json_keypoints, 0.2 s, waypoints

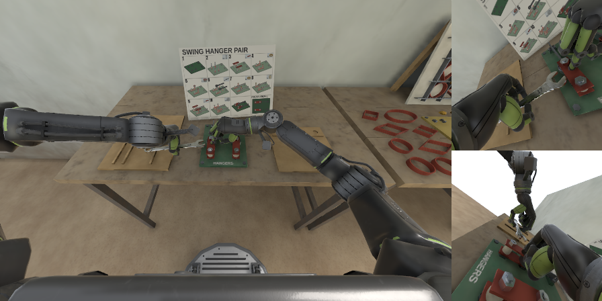R 491 45 43, 2 62 -79, 1 79 62, 0, tips 21 44 80, 17 51 125, 6 44 75, -10 40 66, -22 38 60. L 460 175 41, 5 0 -100, -99 -12 -5, 5, tips 18 -33 106, 18 -59 108, 7 -45 62, -10 -43 56, -22 -42 51. Base. Head 0 50. Camera 97 0 461, 64 0 -76, 0 -100 0
{"right": {"points": [488.6, -29.2, 137.7, 490.9, 36.9, 37.1, 491.1, 52.6, 49.4], "thumb": [20.8, 43.8, 80.3], "index": [16.7, 50.6, 125.3], "middle": [6.3, 43.5, 74.7], "ring": [-9.9, 40.2, 66.0], "little": [-22.3, 38.3, 60.0]}, "left": {"points": [454.2, 175.3, 161.2, 447.8, 173.8, 40.7, 472.3, 176.8, 42.0], "thumb": [17.9, -32.6, 106.5], "index": [18.1, -59.4, 108.2], "middle": [6.5, -45.2, 62.3], "ring": [-10.0, -42.7, 55.8], "little": [-21.9, -41.8, 50.8]}, "base": [0.0, 0.0, 0.000], "head": [-0.001, 0.871]}

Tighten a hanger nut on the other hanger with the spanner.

{"right": {"points": [488.5, -26.9, 128.2, 490.5, 37.9, 26.7, 490.7, 53.8, 38.9], "thumb": [20.8, 43.9, 80.2], "index": [14.8, 52.2, 125.2], "middle": [6.2, 43.0, 75.1], "ring": [-10.0, 40.2, 65.8], "little": [-22.3, 38.3, 59.9]}, "left": {"points": [432.0, 167.5, 159.3, 428.2, 165.5, 39.0, 447.1, 171.8, 39.9], "thumb": [19.6, -41.6, 102.5], "index": [20.2, -48.3, 102.2], "middle": [6.6, -44.4, 62.8], "ring": [-10.5, -42.2, 56.4], "little": [-21.2, -41.0, 51.5]}}
